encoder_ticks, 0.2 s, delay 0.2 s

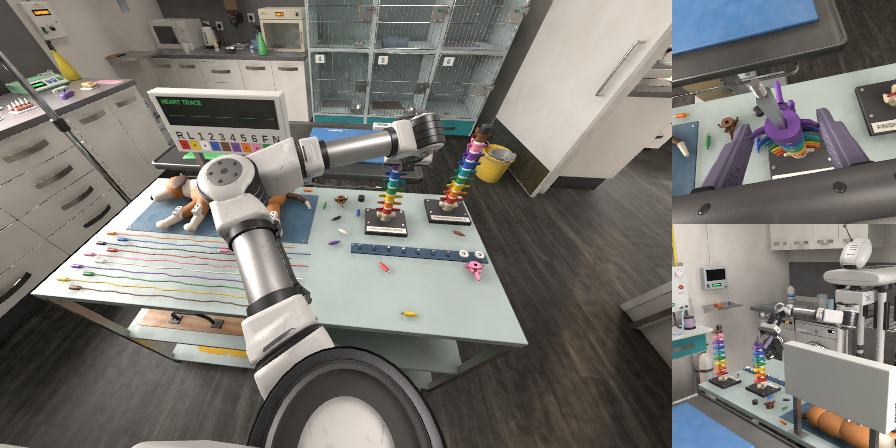R joints -41 103 82 108 118 79 -73, 847 -117 253, 71 2 -71, 3 -100 0, 63. Torso joints 635. Base. Camera 250 8 607, 69 7 -72, 10 -100 0
1586,3214,2978,3279,3392,2947,1212,63,635,0,0,2048

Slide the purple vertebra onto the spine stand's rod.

1588,3215,2979,3278,3393,2951,1206,81,635,0,0,2048
